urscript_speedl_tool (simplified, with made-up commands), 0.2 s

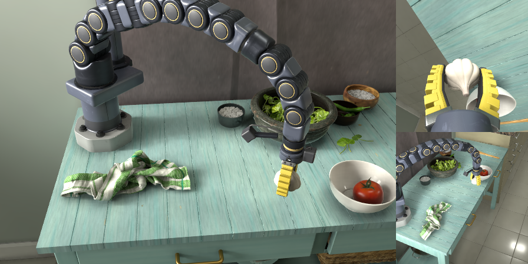R 193 569 615, 0 100 -1, 43 0 90, 50. Camera 669, 0 58 81, 100 0 0

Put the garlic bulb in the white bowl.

speedl(in_tool([-0.170, 0.135, -0.059, 0.02, -0.27, -0.06]), a=5)
rq_move(142)
